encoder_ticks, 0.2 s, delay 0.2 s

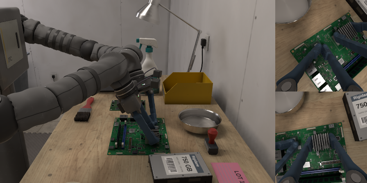R joints 60 56 -63 111 -158 97 28, 598 -313 28, 47 -6 -88, -13 -99 0, 43. L joints 70 -5 -74 66 -142 78 -5, 612 -223 19, 27 -45 -85, -78 -62 8, 0. Camera 476 -988 440, 10 93 -36, 99 -11 0
2734,2690,1327,3306,252,3152,2367,43,2849,1993,1207,2795,438,2935,1987,0

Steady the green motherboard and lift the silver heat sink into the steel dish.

2774,2696,1332,3312,271,3192,2342,34,2840,1990,1206,2784,439,2928,1984,0
